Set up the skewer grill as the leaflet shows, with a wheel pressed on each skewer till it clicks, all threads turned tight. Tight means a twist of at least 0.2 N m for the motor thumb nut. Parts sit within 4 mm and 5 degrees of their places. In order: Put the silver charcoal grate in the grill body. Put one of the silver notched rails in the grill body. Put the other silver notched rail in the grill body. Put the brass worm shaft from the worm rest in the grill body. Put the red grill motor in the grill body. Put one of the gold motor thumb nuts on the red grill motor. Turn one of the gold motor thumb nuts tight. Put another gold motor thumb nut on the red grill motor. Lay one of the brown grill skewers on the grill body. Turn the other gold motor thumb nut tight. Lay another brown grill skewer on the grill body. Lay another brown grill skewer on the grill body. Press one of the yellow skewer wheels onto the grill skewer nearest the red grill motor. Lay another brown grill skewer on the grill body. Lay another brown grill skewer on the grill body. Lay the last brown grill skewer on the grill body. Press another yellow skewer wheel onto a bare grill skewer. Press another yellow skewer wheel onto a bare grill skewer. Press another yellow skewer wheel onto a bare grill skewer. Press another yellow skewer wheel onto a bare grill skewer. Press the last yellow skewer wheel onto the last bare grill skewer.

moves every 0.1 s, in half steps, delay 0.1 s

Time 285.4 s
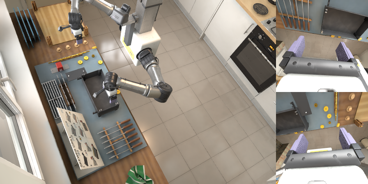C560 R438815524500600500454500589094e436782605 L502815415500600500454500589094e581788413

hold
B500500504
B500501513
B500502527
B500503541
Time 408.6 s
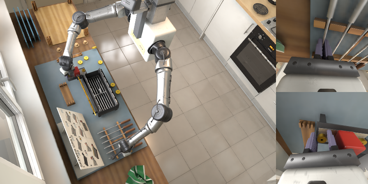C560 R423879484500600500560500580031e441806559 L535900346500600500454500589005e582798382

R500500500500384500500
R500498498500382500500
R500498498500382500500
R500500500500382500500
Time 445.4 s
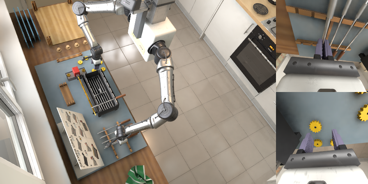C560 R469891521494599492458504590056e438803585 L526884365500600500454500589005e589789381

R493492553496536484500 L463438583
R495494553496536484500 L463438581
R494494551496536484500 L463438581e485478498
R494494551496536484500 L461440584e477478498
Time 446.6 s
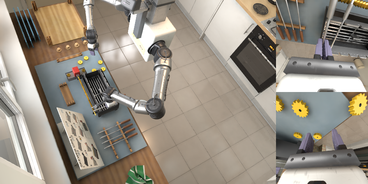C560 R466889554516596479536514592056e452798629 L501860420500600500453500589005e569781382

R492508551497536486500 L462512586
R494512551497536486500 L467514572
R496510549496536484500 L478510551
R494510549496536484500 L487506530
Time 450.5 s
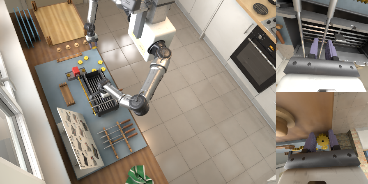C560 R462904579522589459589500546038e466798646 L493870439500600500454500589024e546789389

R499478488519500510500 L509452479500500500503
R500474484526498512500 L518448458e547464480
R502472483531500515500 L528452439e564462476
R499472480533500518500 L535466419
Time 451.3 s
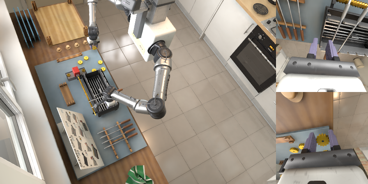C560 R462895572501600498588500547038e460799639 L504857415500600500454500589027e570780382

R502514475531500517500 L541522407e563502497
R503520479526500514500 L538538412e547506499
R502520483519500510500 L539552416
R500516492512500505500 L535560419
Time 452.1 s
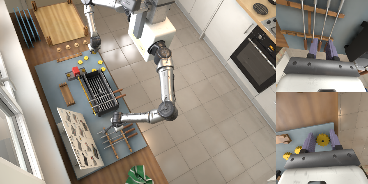C560 R462901566489597521589500546048e450809621 L519876379500600500454500589027e588786381

L530562431
L523554445e486516501
L517544461
L509528477
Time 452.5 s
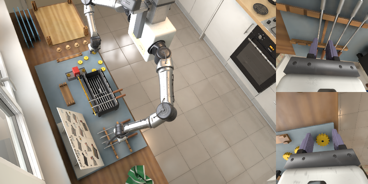C560 R462901566489597521589500546056e450809621 L525888366500600500454500589027e587790381

L506516490
L501506498
hold
hold
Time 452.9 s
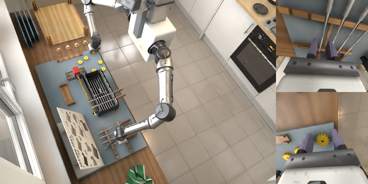C560 R462901566489597521589500546056e450809620 L526891364500600500453500589027e586792381

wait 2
L500506500
L498514500
L498524500
L498528499
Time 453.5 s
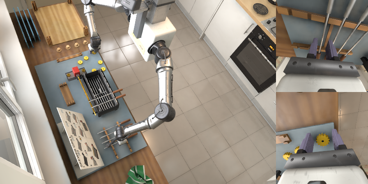C560 R462901566489597521589500546056e450809620 L526893364500600500454500589027e584793382

L500530498
L500530500500500500473
L498522500
L500512500
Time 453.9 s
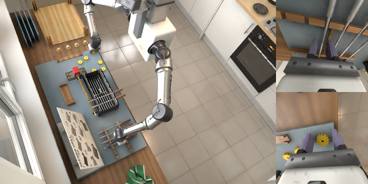C560 R462901566489597521589500546056e450809620 L526899364500600500453500589027e582796382

hold
hold
L500500500
hold
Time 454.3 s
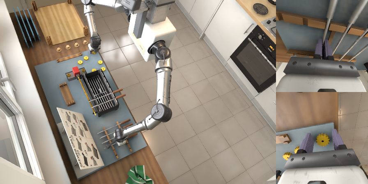C560 R462901566489597521589500546056e450809620 L526900364500600500454500589005e581797382

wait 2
R500492500 L500490500
R500480498 L499478502
R494464491500496500500 L495458512
R485454483498492499500 L488444526
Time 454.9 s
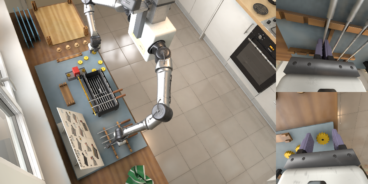C560 R462898566489597521588500547056e450808621 L526898364500600500454500589005e582796382

R472450470495484495500 L478434545e513464495
R460456456492478492500 L470432561
R448472441491472490500 L465432575
R440488433489470490500 L463436581
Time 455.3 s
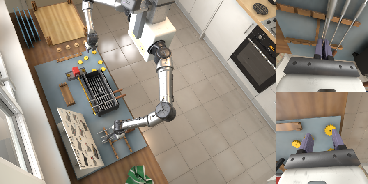C560 R456889559490598516582499557056e448802621 L521884374500600500454500589005e586789381

R436502427489468490500e475490451 L461438584
R439508429489466488500e476494446 L461438584
R441514430489468488500e479498448 L462438586
R447520437487472491500 L462440586
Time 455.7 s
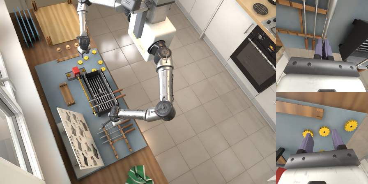C560 R443889544496600507566498575056e443800612 L513871391500600500453500588005e584785381

R457520451490478494500 L460446588
R468518465493482496500 L459458591e443480502
R483512480 L458472595
R492508492 L456484598
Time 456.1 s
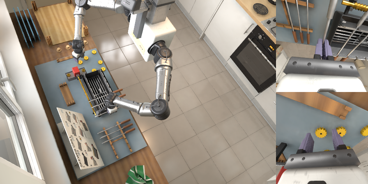C560 R435893534500600500554500584056e441802603 L505861410500600500453500589005e575782381

R498506500500498500500 L455496600
L455502602e408504521
R500500502500500500500 L455508602e404506528
L454510598e405512534
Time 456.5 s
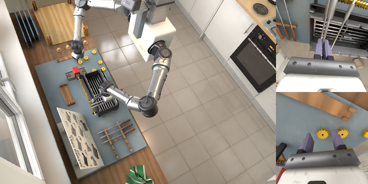C560 R434894534500600500553500585056e441803602 L496860431500600500454500589005e558782384

L460514588e414514536
L467514574
L478512553
L485504533
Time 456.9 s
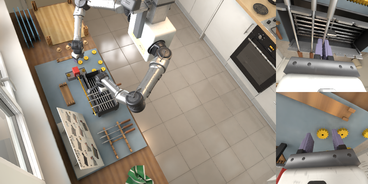C560 R434894534500600500553500585056e441803602 L488863448500600500454500589005e540784391

L493502514
hold
L500500500
hold
hold
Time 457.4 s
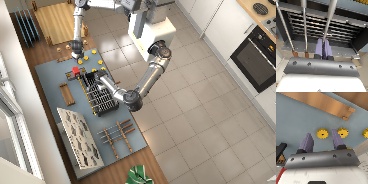C560 R434894534500600500553500585056e441803602 L487863451500600500454500589005e536785394

R500506500
R500514500 L500504498
R500522498 L500508498
R500528498 L500516500
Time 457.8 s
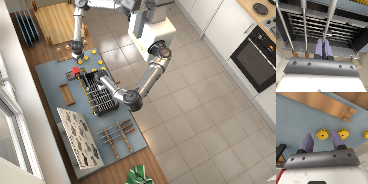C560 R434896534500600500554500584056e441803602 L487864450500600500454500589005e536785394

R502530500 L500522500
R502528500500500500460 L500528500
R500520500500500500460 L500526500
R498510500500500500460 L500524500500500500519
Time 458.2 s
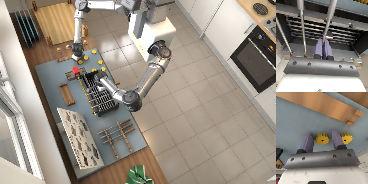C560 R435902534500600500553500585056e441807600 L487869451500600500454500589005e536788394

L500516500
R500502500500500500460 L500510500
R502500500500500500460
R502500500500500500490
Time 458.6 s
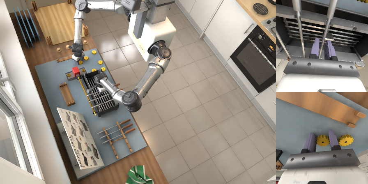C560 R434902534500600500553500585038e442808599 L487872451500600500454500589023e535791395

R500500500500500500490
R500500500500500500490
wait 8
R500490500 L500490500
R504476501 L501476498
R516454504 L503456489
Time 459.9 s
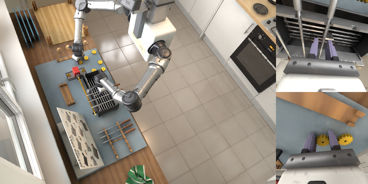C560 R435901534500600500553500585038e442807600 L487870450500600500454500589024e535790395

R529436509 L509442477500500500503e526456481
R549424516 L518434456
R565420521e502454543 L530436437
R576418524e506460542 L537450419
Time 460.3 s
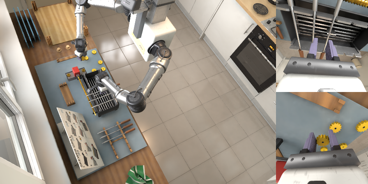C560 R442888536500600500553500585038e442801606 L489858444500600500454500589027e541783391

R580418523e508464541 L542466405
R574426523 L545482398
R563438519 L547494398
R545456514 L545510400
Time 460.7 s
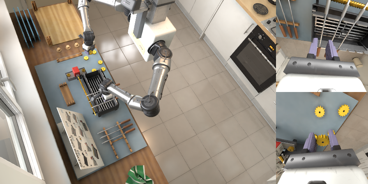C560 R457872541500600500553500585038e443794614 L498852425500600500454500589027e560778384

R527472508 L544526402
R511488503 L539546410e562516493
L538560414e547514497
L537570419
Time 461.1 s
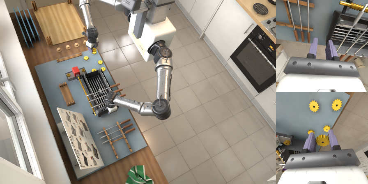C560 R463867543500600500553500585038e444791617 L507859405500600500454500589027e577780381

R500500500 L536574421
L536576421
L534576421
L534574423
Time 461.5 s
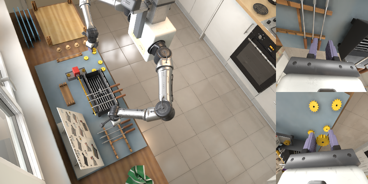C560 R463867543500600500553500585038e444792617 L514874388500600500454500589027e583785381

L532570428
L526562440
L518550456e492514502
L510532475e488508501
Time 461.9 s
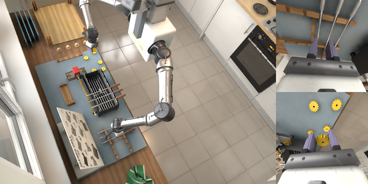C560 R463867543500600500553500585038e444792617 L520888375500600500454500589027e584791381

L503518489
hold
L500502500
hold
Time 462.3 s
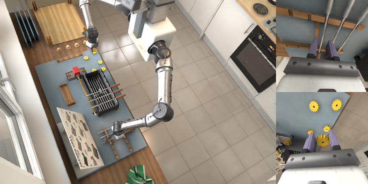C560 R463867543500600500553500585038e444791617 L521891372500600500454500589027e582792381

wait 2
L500506500
L500514500
L499522502
L499528502
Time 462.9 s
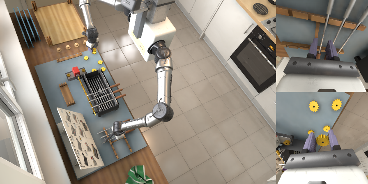C560 R463867543500600500553500585038e444791617 L521893372500600500454500589027e582793382

L500532500
L500530500500500500473
L500520500
L500512500
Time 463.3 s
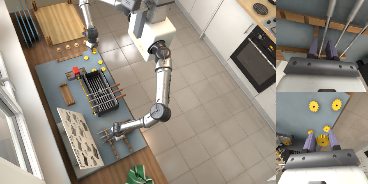C560 R463867543500600500553500585038e444791617 L521899373500600500453500589027e579796382

hold
hold
hold
hold
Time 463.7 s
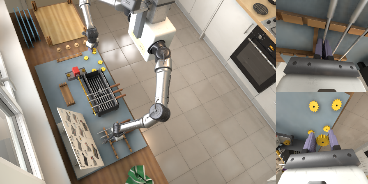C560 R463867543500600500553500585038e444791617 L521900373500600500454500589005e579797382

hold
L500488500
L499476502
L493458512
L486446528
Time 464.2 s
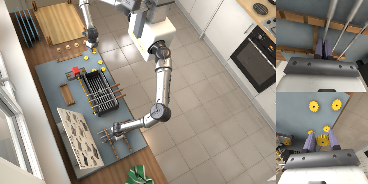C560 R463867543500600500553500585038e444791617 L521897373500600500454500589005e580796382

L477434547e511466495
L472432563e501464496
L466434577
L462438586
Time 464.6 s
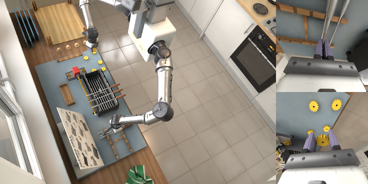C560 R463867543500600500553500585038e444792617 L516884383500600500453500589005e582789381

L460438588
L460438588
L460440586
L460442586e450480504
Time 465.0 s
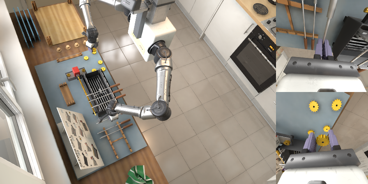C560 R463867543500600500553500585038e444792617 L508871402500600500453500589005e578786381

L460450588e442478506
L457458593e431484511
L456474598e423496515
L455484602e415502521
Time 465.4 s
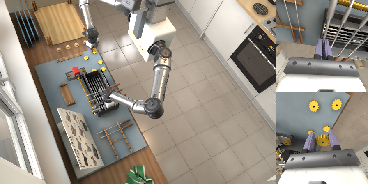C560 R463866543500600500553500585038e444792617 L500861420500600500453500589005e566782382

L455496602e408502527
L453500602
L453506602
L455510600
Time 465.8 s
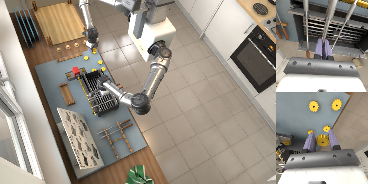C560 R463867543500600500553500585038e444792617 L490860441501600500453500589005e547782388

L459514591e417516548
L466514577e429516547
L476510553e451510535
L485506533
